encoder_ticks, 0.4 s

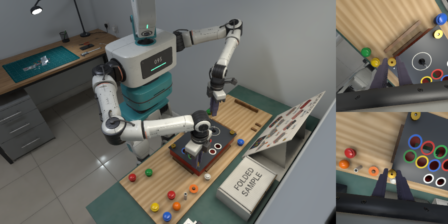R joints 82 30 -83 83 -97 92 -134, 521 -153 912, -1 0 -100, -11 99 0, 22. L joints 108 41 -117 119 -85 71 130, 385 168 914, 0 1 -100, 84 -55 0, 22. Torso joints 377. Base. Camera 813 -588 1681, -54 51 -67, 72 70 -4
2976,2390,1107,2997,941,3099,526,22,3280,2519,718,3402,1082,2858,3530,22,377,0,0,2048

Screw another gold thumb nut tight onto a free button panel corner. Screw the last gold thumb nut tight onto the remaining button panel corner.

2979,2362,1092,2979,941,3086,232,0,3274,2468,720,3425,1073,2836,3867,0,377,0,0,2048
